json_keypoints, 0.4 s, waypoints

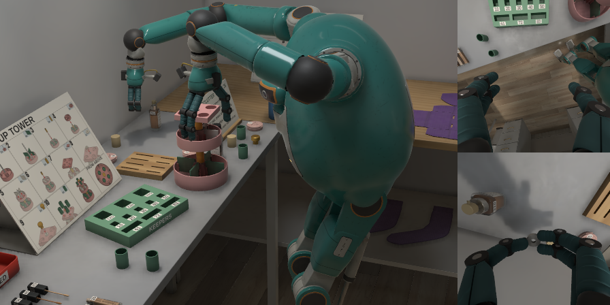R 594 -292 107, 7 2 -100, -1 100 2, 12, tips 0 -16 129, 12 13 130, -12 12 131. L 340 332 304, 0 1 -100, -68 -73 0, 114, tips 0 67 145, 12 -65 147, -12 -65 146. Base. Camera 293 1791 914, 0 -91 -42, -100 2 -4
{"right": {"points": [585.1, -294.0, 226.8, 594.0, -307.6, 106.8, 593.8, -275.8, 107.4], "thumb": [0.0, -16.5, 129.4], "index": [11.5, 12.9, 130.2], "middle": [-11.5, 12.0, 130.7]}, "left": {"points": [339.8, 331.6, 424.2, 293.9, 283.0, 304.0, 385.2, 381.5, 304.4], "thumb": [0.0, 66.6, 145.1], "index": [11.5, -64.7, 146.5], "middle": [-11.5, -64.7, 146.5]}, "base": [0.0, 0.0, 0.000]}

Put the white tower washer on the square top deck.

{"right": {"points": [506.2, -212.7, 313.4, 508.3, -219.4, 193.2, 508.6, -199.5, 193.8], "thumb": [0.0, -12.7, 127.4], "index": [11.5, 10.0, 129.0], "middle": [-11.5, 8.4, 128.9]}, "left": {"points": [339.8, 331.6, 424.3, 293.7, 282.8, 304.0, 385.5, 381.8, 304.5], "thumb": [0.0, 66.7, 145.2], "index": [11.5, -65.4, 146.4], "middle": [-11.5, -65.3, 146.3]}, "base": [0.1, 0.1, 0.000]}
